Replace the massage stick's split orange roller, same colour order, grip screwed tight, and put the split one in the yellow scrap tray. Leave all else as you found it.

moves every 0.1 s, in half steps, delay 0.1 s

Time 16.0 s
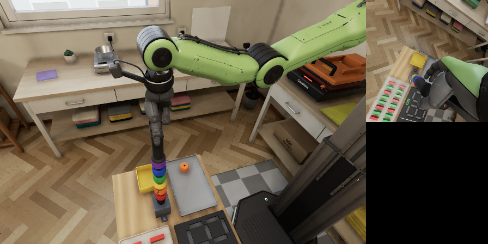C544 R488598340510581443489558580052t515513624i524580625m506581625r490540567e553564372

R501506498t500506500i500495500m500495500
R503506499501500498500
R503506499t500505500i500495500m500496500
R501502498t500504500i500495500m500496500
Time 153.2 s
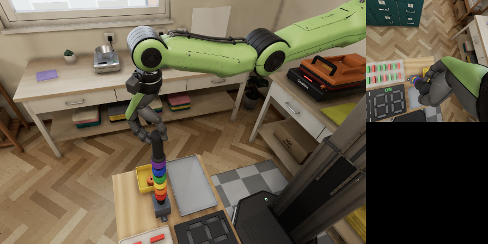C544 R487598340548583470426556538035t517521624i523569625m505571624r489543555e551557372

R511502501500604491500
R508500497504592488500t500515497i499495499m501495499
R506500496504570488500t500509499i500497500m501497500
R503500495502536492500t500502500i500499500m500499500
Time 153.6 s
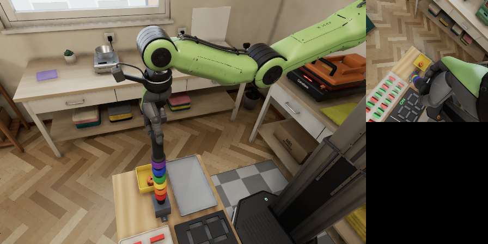C544 R488598341518581445476558578035t516519625i524569625m505570624r489543555e553564373

Rt501499500i500501500m499501500
Ri500502500m499502500
hold
R501502494500500500500
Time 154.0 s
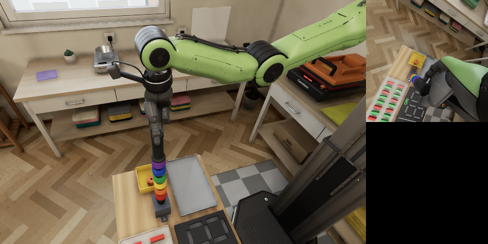C544 R488598341512581443490558581038t515517625i524570625m505571625r489543555e553562372

R500502496499482502500t501495500i500507500m500505500r500499502
R496504496496440507500t500496499i499509500m501506500r501498506
R494504495495402511500i499508500r501497506
R492502494497388510500t499500500i500502501r500498506
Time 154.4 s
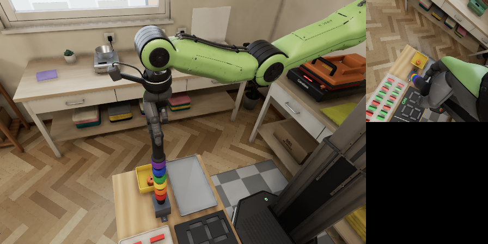C544 R488598340521581445474559577047t516514625i524577625m505576625r490542558e553562372

R493500492499384506500m501501500r500499505
R495500488501384507500i500499500
R497502487503384508500m500501501r500500502
R501502489504384511500
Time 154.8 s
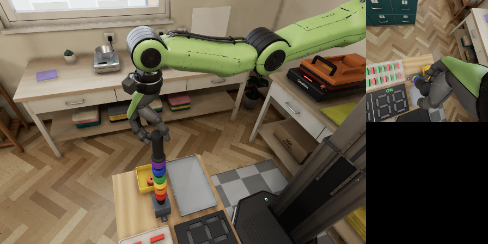C544 R488598340551583477422556529050t515514624i524579626m506578625r490540565e551553371

R504500488505384513500
R504502488507386512500
R505502489509386509500
R509502491511384505500
